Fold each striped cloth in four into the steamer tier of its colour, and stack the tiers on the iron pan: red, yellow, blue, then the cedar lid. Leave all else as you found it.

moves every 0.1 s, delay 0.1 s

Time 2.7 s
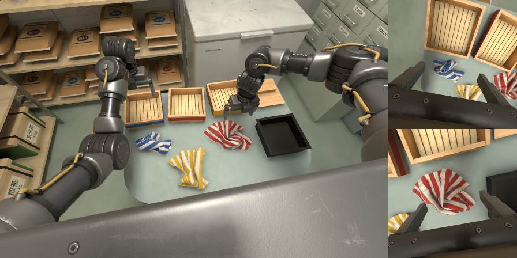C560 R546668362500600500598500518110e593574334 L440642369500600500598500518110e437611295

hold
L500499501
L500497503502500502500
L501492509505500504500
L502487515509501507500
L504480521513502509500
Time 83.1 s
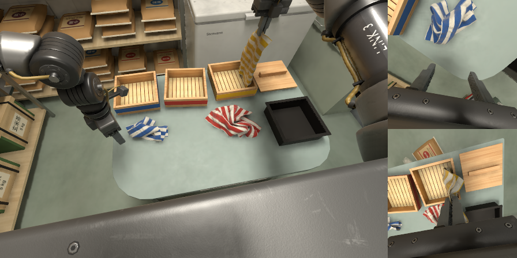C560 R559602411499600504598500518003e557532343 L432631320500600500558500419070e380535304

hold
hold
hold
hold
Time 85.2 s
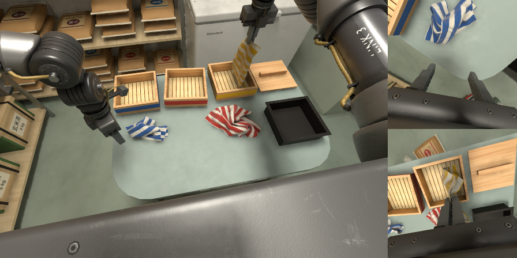C560 R550611410499600503598500518003e555535344 L432631320500600500558500419070e380535304

R486513497e499507501
R486512497e499505501
R486512497
R486512497
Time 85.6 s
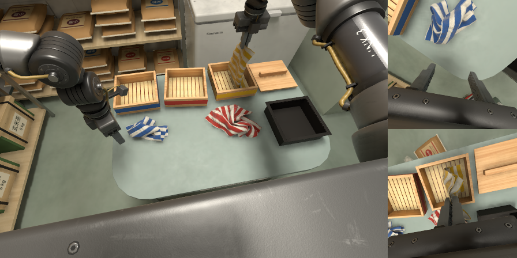C560 R545615409499600504598500518003e554537344 L432631320500600500558500419070e380535304

R486512498501500501500
R487512498
R489512498
R488512497
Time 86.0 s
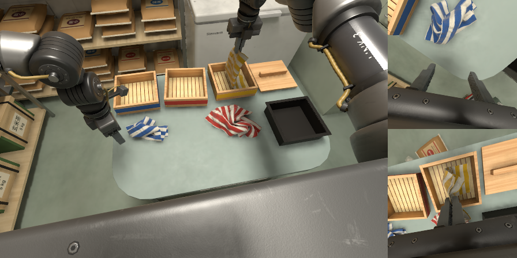C560 R540620408499600505598501518003e553539344 L432631320500600500558500419070e380535304

R487512498
R487512498501500500500
R487513498
R487513497
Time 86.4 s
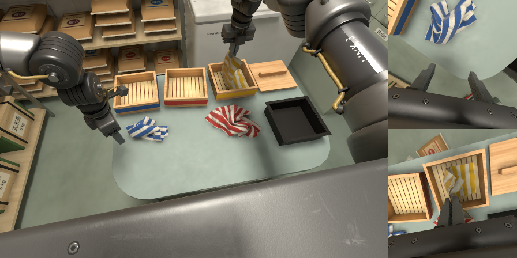C560 R535625408499600506598500518003e552542344 L432631320500600500558500419070e380535304

R488513497
R488512498
R488512498501500500500
R489512498
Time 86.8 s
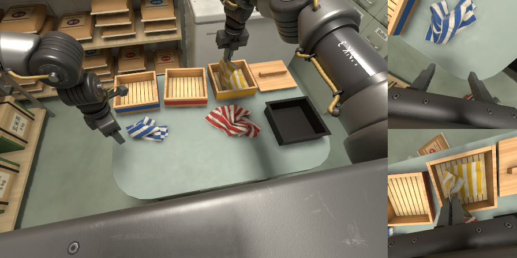C560 R530630407499600506598500518003e548545344 L432631320500600500558500419070e380535304

R490510498
R492509498
R493507498
R494506499
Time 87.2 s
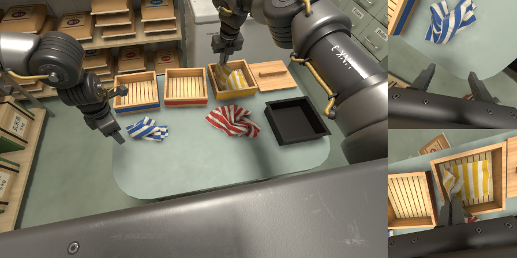C560 R527633406498600506598500518003e546548343 L432631320500600500558500419070e380535304

hold
hold
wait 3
R503501500
R506503501
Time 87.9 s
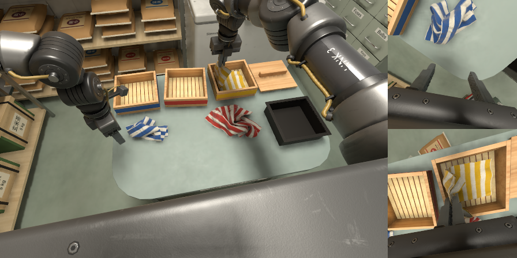C560 R526634406498600506598500518003e545549343 L432631320500600500558500419070e380535304

R509504501501500500500
R510505502
R511505502
R512506502
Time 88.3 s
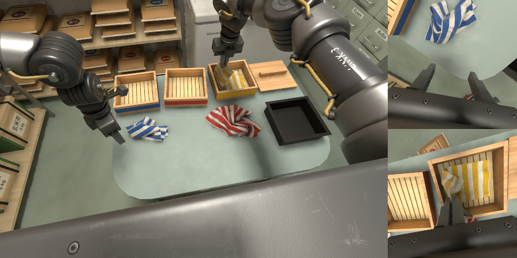C560 R529636407498600507598500518003e548550344 L432631320500600500558500419070e380535304

R513506503501500500500
R513507503
R513507503501500500500
R512507502501500500500
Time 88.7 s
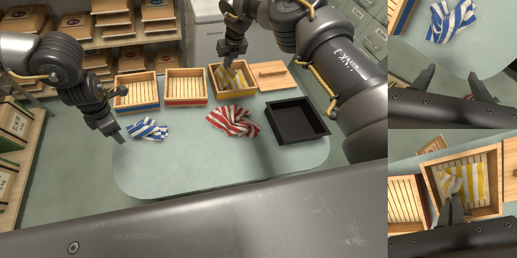C560 R534638408498600508598500519003e552551344 L432631320500600500558500419070e380535304

R512507502
R511508502501500500500
R511510502501500500500
R511511503502500500500
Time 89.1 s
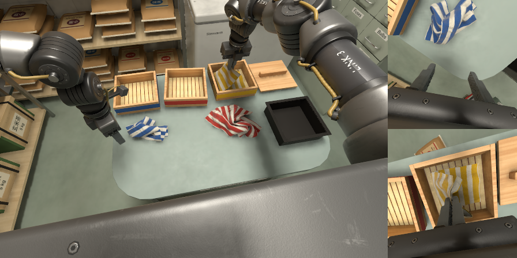C560 R538641409498600509598500519003e555553344 L432631320500600500558500419070e380535304

R512512503
R511511503
R511511502501500500500
R509511502
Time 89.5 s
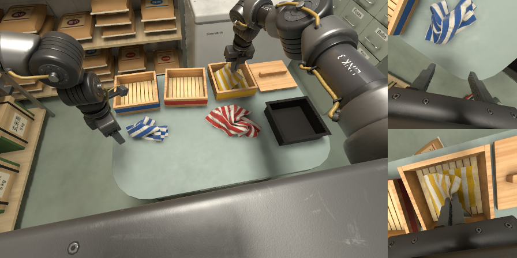C560 R543646410498599511598500519003e557556344 L432631320500600500558500419070e380535304

R509512501501500500500
R508511502501500500500
R508510502
R506510501501500501500
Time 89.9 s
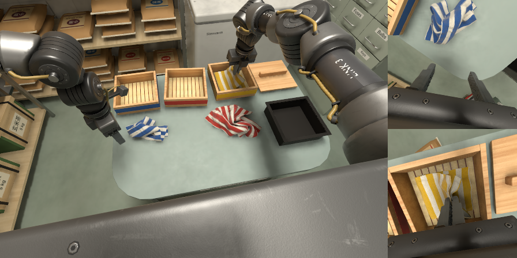C560 R546650410498599512598500519003e558560343 L432631320500600500558500419070e380535304

R505511501
R506511501501500500500
R505511501501500500500
R505510500
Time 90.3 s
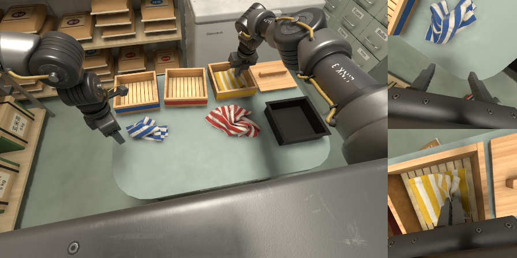C560 R548654411498599513598500519003e558563343 L432631320500600500558500419070e380535304

R504509501
R504508501501500500500
R502507500
R502505500
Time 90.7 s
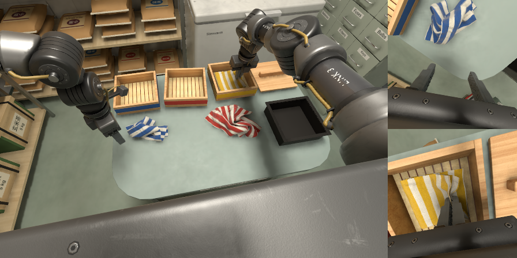C560 R550658411497599514598500519003e558566342 L432631320500600500558500419070e380535304

hold
R501501500
hold
hold
R501501500500501500510
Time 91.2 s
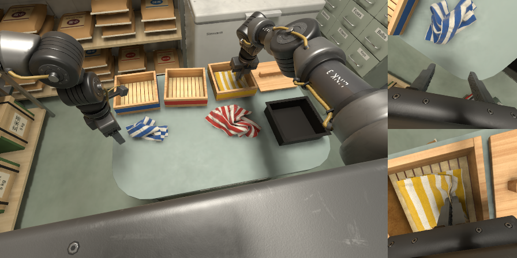C560 R550659411497599514598500519003e558567342 L432631320500600500558500419070e380535304

R503501500500501500512
R504502501
R504501501500500500515
R504501501
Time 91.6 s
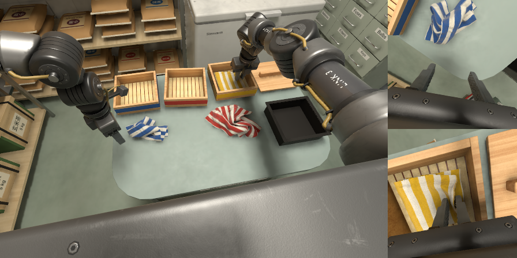C560 R551659411498599514598500518022e557568342 L432631320500600500558500419070e380535304

R504500500
Re502500500
Re502498501
R500496500
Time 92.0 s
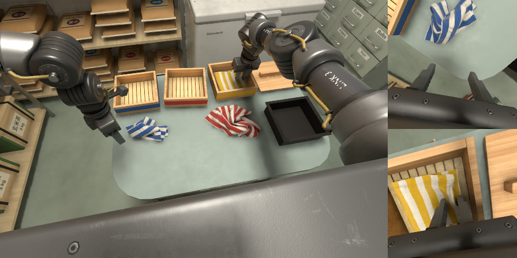C560 R552659411497599514598500518022e558568342 L432631320500600500558500419070e380535304

R500493500
R501488500
R501487499
R501484499
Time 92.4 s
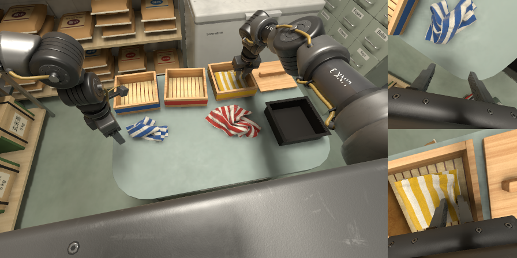C560 R553656411498599514598500518022e561564343 L432631320500600500558500419070e380535304

R500485498499500500503
R500482498
R499481497499500500504
R499478496
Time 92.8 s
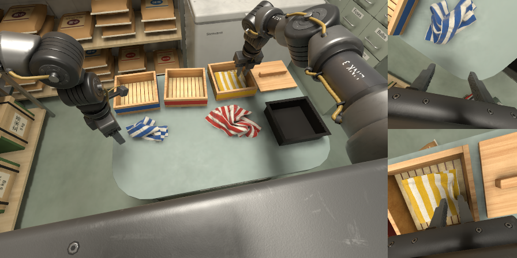C560 R553650411498599514598500518026e565558344 L432631320500600500558500419070e380535304

R499477495
R499476495
R499478494499500500504
R498481495
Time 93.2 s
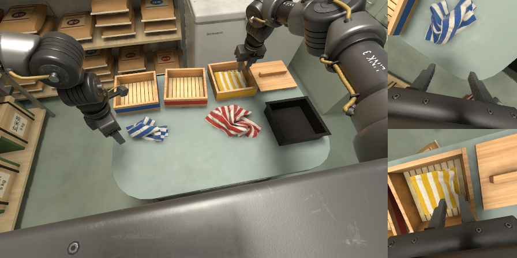C560 R552641409497599513598500518030e570551344 L432631320500600500558500419070e380535304

R498486496
R499491498499500500500
hold
hold
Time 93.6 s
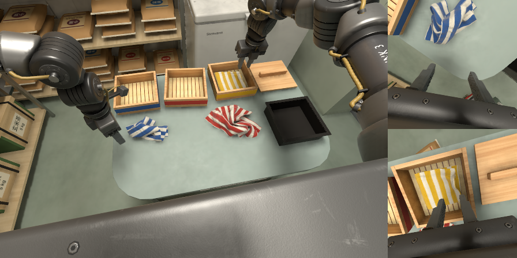C560 R552637408498599512598500518030e572548344 L432631320500600500558500419070e380535304

hold
R500500497500498500500 L508501503500499499497
R501499493500496499500 L516502506501498499495
R502499490499494499500 L525503509501497499500
R503499489499493499503e512491499 L528503510502496499500
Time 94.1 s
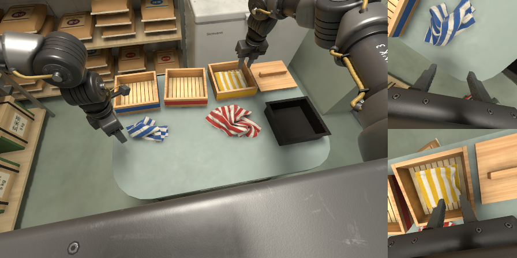C560 R552637406498599512598499521030e574547343 L436632321501600501559500419065e384536307

R502499488499492499500 L531503511502496498500
R502498486499492499500 L532504512502496498495
R502497485499492499500 L535504513502495498500
R503498484499491499500 L537504513502495498500
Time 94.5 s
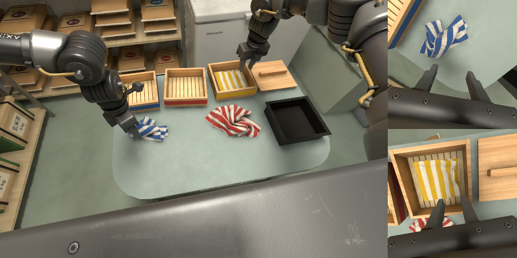C560 R553636402498599510595498531033e579543342 L447633326503600503564501423060e393539312

R504499484499491499500 L539504514503495498500e531504513
R504498484498490499500 L540504515503495498495e533504512
R503497484498490499500 L541504516503494498500e535505512
R502498483498490499503 L541505516503494497500e535508509
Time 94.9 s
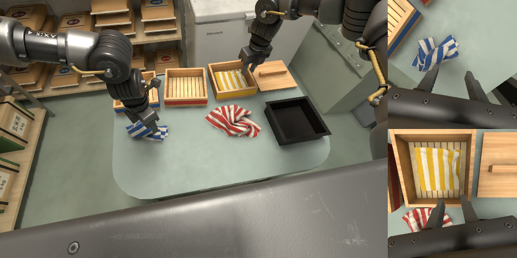C560 R554635396498600509590498543033e584541341 L462634331505600507569501427055e406540317

R502498483499490499500 L541505516503495497500
R504501483499490498500 L539507514503495498495
R503496485499490499500 L540504516503495498500
R503499485498490499500 L539506515503495498500
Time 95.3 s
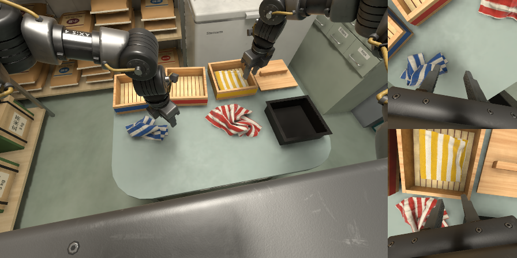C560 R555634390499600507584497554036e589538339 L477635337507599511574502433050e419543320

R502499486498490499500e508492497 L537507515502495497500
R502499487499491499500 L534506514502496497495
R501499488499491499500 L532507513502496498500
R502501488499491499500 L529508512503497498500
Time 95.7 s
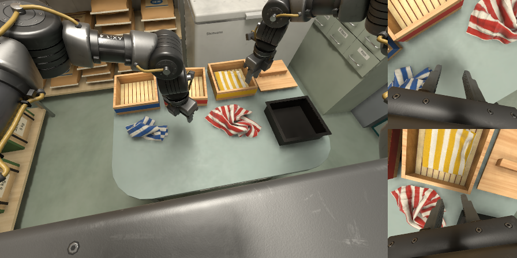C560 R556634384499600506576497564036e592537338 L491639343510599513578501437045e431548321

R502500488499491500500 L529509512503497498500
R501501487499491500500 L527510513503497498497
R500500488499491500500 L527511513502497498500
R500501488499490499500 L526513512502497498500e526510496
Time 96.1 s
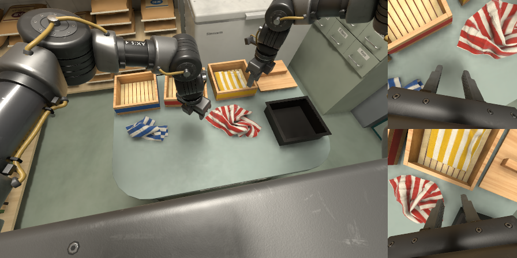C560 R556635380499600504568497573036e594536337 L502643348511598517580501441042e441552320

R500500488499490499500 L526514512502497498500e528509495
R500500488499490499500 L526515511502498498497
R499500488499491500500 L523516511502498498500
R499501488499491500500 L519516510502498498500
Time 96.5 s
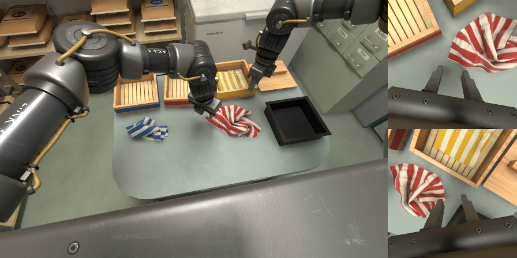C560 R557635376500600503558497581036e596536337 L512648352513597519582500443039e452557318

R499501489499491500500 L514515507
R499501489499491500500 L510514506
R499500490499491500500 L506514503501500499500
R499501490499492499500 L503514503
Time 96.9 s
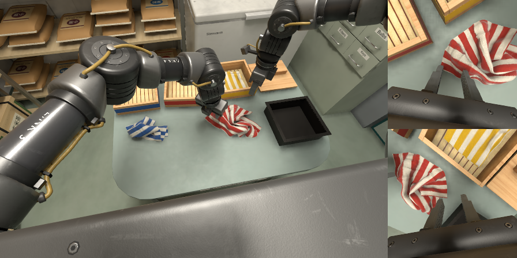C560 R556636371499600502548499588036e598535336 L517654355514597521583500445039e458562316

R499501491499492499500 L502514501e502515496
R498501492499493499500 L501513502e504516496
R498500493499494500500 L501513501
R499500493499495500500 L500512501
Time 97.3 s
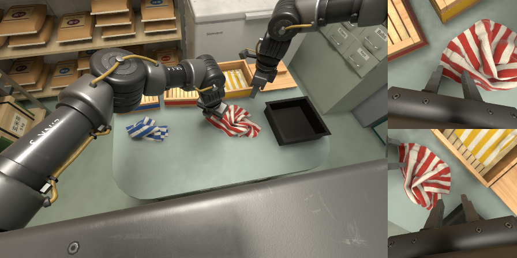C560 R556636368500600501539499592036e598535336 L518659356515597521583500445039e459567314

R500500494499495500500 L501510500
R500500495500496500500 L501507500
L500504500
hold
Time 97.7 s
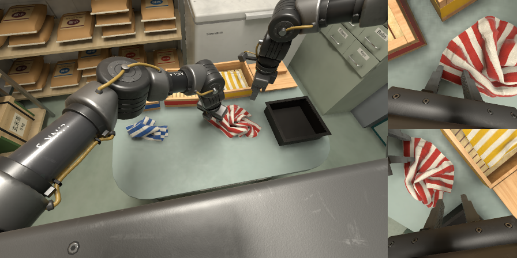C560 R556636366500600500533500594036e598535336 L518663356515597521583500445039e460569313

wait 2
L500500500
L500501500
L500502500
L501502500
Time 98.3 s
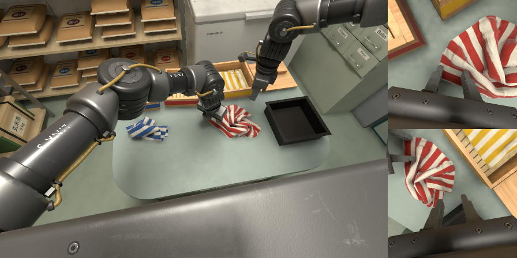C560 R556636366500600500533500594036e598535336 L518663356515597521583500445039e460570313

L501502501
L500502501
L500503501
L500503500
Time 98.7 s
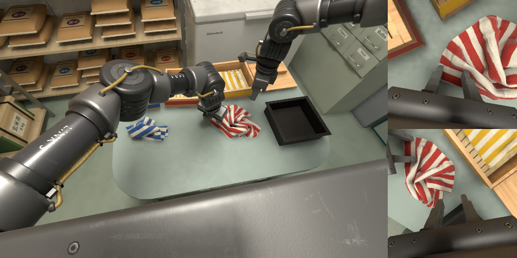C560 R556636366500600500533500594036e598535336 L518664356515597521583500445039e461570313

L500502500500500500491
L500502500
hold
hold
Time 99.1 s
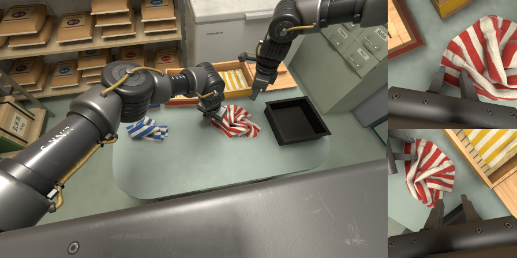C560 R556636366500600500533500594036e598535336 L518665357514597522583500445030e461571313

hold
L500503500
L500503500500500500490
L500502500500500500490
L500502500500500500490
hold
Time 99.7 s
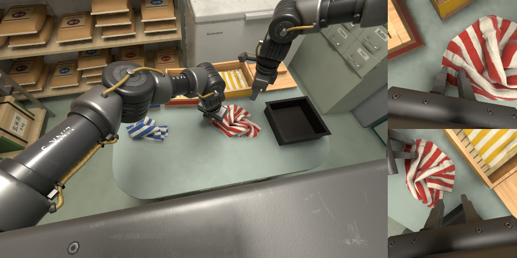C560 R556636366500600500533500594036e598535336 L518665357514597522583500445020e462571312

L500503500500500500492
hold
hold
hold
L499502500499500500495
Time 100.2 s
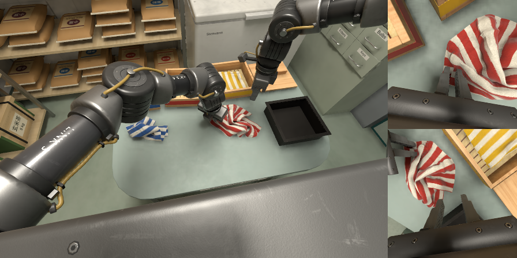C560 R556636366500600500533500594036e598535336 L518665357514597522583501445012e462571313

hold
L499503501
hold
hold
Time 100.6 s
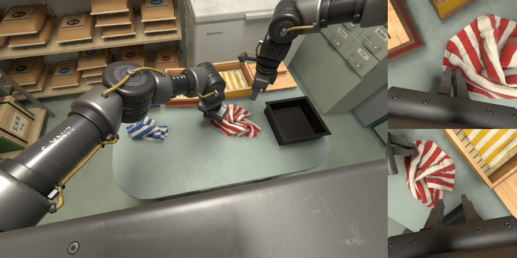C560 R556636366500600500533500594036e598535336 L518665357514597521583500444006e462571312

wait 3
L499502500
hold
L499503501
hold
hold
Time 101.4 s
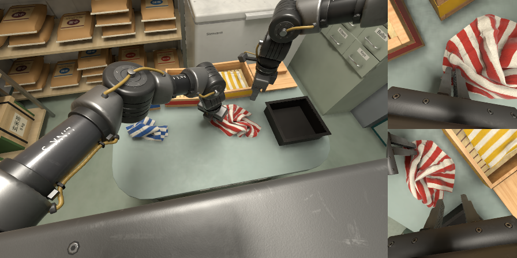C560 R556636366500600500533500594036e598535336 L518665357514597521583500444006e462571312

hold
hold
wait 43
L499502500e494512497
L499502500500499500500e496512498
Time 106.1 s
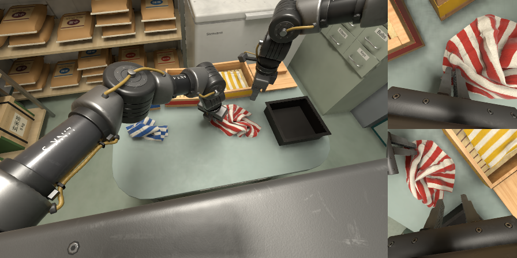C560 R556636366500600500533500594036e598535336 L518665357514597521583500444005e462572312

Re498497501 L499502500500499500495e496508498
Le500501499
R500500500 L499501500
L499500500
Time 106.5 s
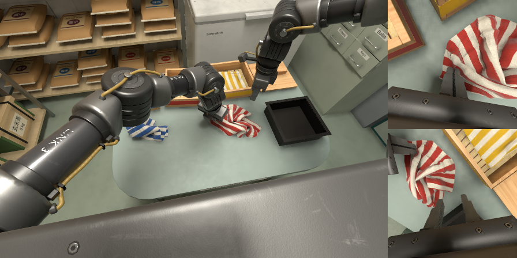C560 R556636366500600500533500594036e598534336 L518665357514597522584500445002e461574312

L499497500500501500500
L498494500500502500500
L497489499500504500500
L496486498500505500500
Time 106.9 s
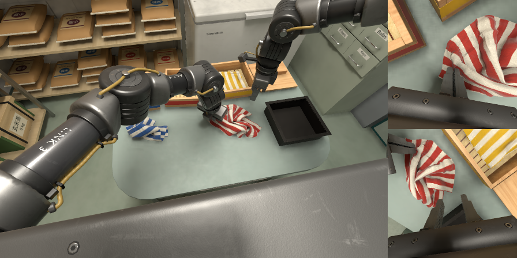C560 R556636366500600500533500594036e598534335 L518663356514597521582500443002e459572313

L495485499500506500500
L494487499500507499500
L493490498500507499500
L491493497500506500500
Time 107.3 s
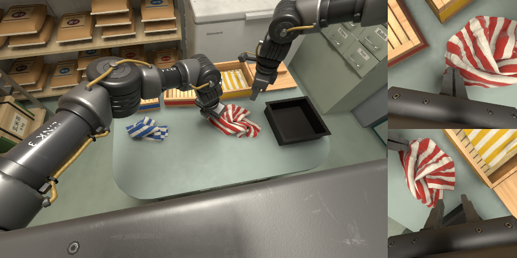C560 R556636366500600500533500594036e598534336 L515658356517596520577500436002e453569315

L489495496500506500500
L486495496500507500500
L483495495500508500500
L481495495500508500500
